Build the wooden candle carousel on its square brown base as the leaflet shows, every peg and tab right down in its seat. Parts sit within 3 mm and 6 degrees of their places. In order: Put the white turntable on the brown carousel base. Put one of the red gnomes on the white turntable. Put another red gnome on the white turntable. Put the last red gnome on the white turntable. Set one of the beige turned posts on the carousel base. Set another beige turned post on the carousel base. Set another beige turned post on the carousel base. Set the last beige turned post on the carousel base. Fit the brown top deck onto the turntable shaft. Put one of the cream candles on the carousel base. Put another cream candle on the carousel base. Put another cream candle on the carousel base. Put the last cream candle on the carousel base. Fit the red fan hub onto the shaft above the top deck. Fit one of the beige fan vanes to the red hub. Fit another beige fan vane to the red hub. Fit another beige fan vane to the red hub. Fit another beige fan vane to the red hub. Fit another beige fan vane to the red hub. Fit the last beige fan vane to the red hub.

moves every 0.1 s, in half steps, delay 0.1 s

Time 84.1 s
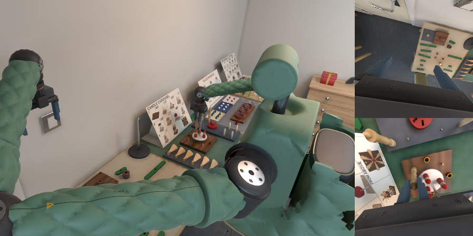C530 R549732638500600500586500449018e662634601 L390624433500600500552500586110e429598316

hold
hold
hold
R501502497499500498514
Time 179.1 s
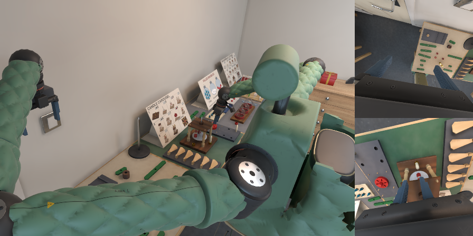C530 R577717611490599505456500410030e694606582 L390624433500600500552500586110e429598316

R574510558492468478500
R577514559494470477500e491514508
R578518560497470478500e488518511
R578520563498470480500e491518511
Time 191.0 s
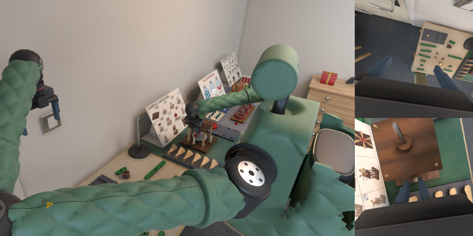C530 R543728600519593532586501449022e654652601 L390624433500600500552500586110e429598316

R514396517497502502500
R525414536492506503500
R540438562489508505500
R552460578488510508500
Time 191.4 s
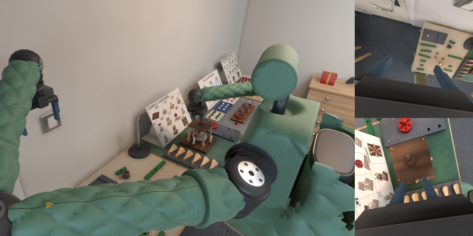C530 R546709605518594529585500447042e660642601 L390624433500600500552500586110e429598316

R560482590487510509500
R559500588487510509500
R557512589487510509500
R558522591490510510500
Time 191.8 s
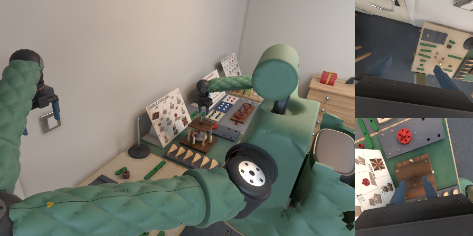C530 R557707624514597519580500441042e672629597 L391624433500600500552500586110e429598315

R557528589490510510500
R556534588490510510500
R555540586490510510500
R554546582490510510500
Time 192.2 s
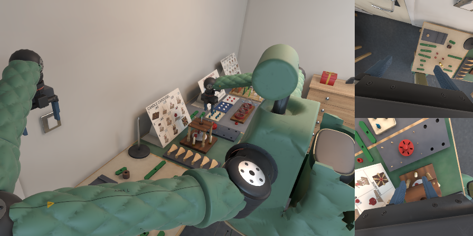C530 R569714643508599510576500435042e678623594 L390624433500600500552500586110e429598316

R550552575491508508500
R542552568494508509500
R537554557495508506500
R532552546495506506500
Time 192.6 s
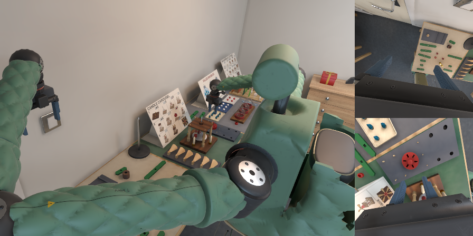C530 R579726659502600502571500430042e678623594 L390624433500600500552500586110e429598316

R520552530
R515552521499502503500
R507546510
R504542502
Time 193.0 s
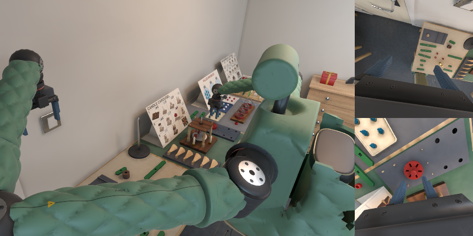C530 R583737665500600500570500428042e675628595 L390624433500600500552500586110e429598315

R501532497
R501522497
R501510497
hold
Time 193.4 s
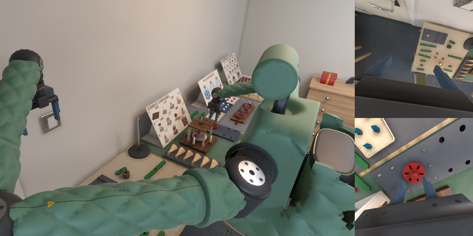C530 R583744665500600500570500428042e673632596 L390624433500600500552500586110e429598315

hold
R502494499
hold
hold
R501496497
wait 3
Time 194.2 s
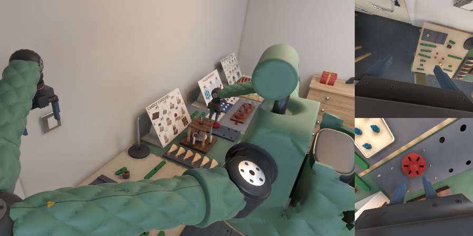C530 R583744665500600500570500429042e673632596 L390624433500600500552500586110e429598315

hold
R517500507500498500500
R531506517
R532518519500498500500
R524528513
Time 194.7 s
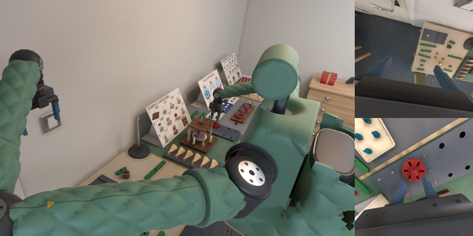C530 R587746668500600500571500429042e674632596 L390624433500600500552500586110e429598315

R513532505
R504532499
R501526497
R501518497
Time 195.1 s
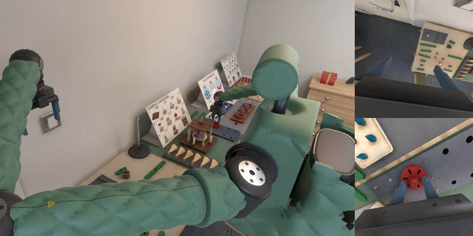C530 R589754669500600500571500430042e672635597 L390624433500600500552500586110e429598315

R503508498
hold
hold
R501496497500500500460
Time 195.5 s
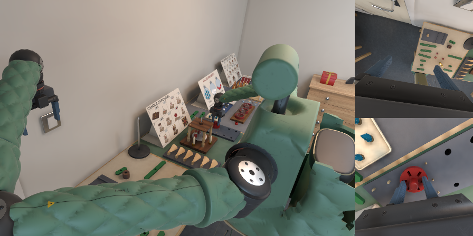C530 R589755669500600500571500429042e672636597 L390624433500600500552500586110e429598315

R501496497500500500460
R499496498500500500460
R501496497500500500466
R501496497
hold
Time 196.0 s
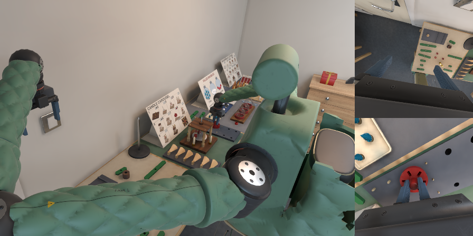C530 R589755669500600500571500429020e672636597 L390624433500600500552500586110e429598315

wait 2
R501488497
R501480497
R501474497
R501470497
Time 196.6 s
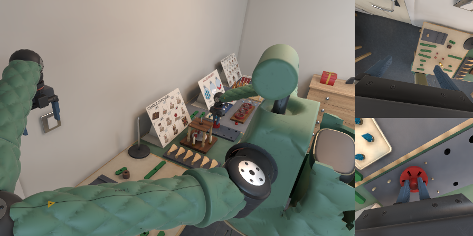C530 R589753669500600500571500429020e672635597 L390624433500600500552500586110e429598315

R501454497
R499436498
R497418495
R492410491
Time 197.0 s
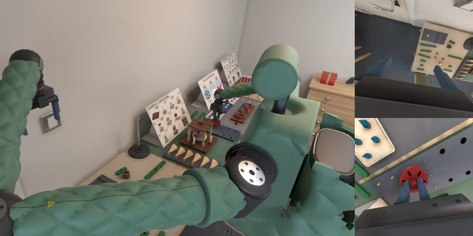C530 R589746669500600500571500429020e674631596 L390624433500600500552500586110e429598315

R490414490
R488424489
R488438489
R486452487
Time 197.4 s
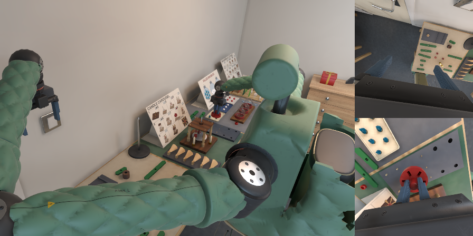C530 R586728668500600500571500429020e678623594 L390624433500600500552500586110e429598315

R486470487
R485488486
R490496490
hold
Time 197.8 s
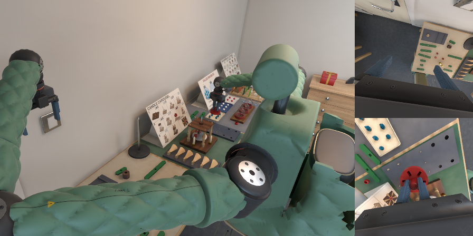C530 R584723666500600500571500430020e678622594 L390624433500600500552500586110e429598316

hold
B499501501
B493505501
B481512501
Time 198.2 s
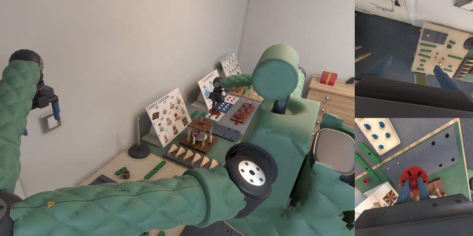C530 R583723665500600500571500430020e678623594 L390624433500600499552500586110e429598315

B469520501
B458527502
B453529502
B450530503
